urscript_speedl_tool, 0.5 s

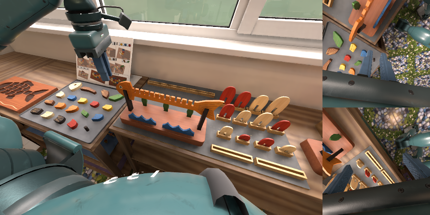R 459 188 36, 0 100 0, -68 0 -74, 110. L -169 183 327, -1 100 1, 1 1 -100, 17. Base. Head 22 45. Camera 1173, 0 71 71, 100 0 0

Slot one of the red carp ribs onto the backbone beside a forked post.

speedl(in_tool([0.000, 0.000, 0.000, 0.00, 0.00, 0.00]), a=5) # right
rq_move(0) # right
speedl(in_tool([0.001, -0.001, 0.000, 0.00, 0.00, 0.00]), a=5) # left
rq_move(216) # left
set_base([0.004, 0.029, 0.552])
set_head([0.00, 0.00])
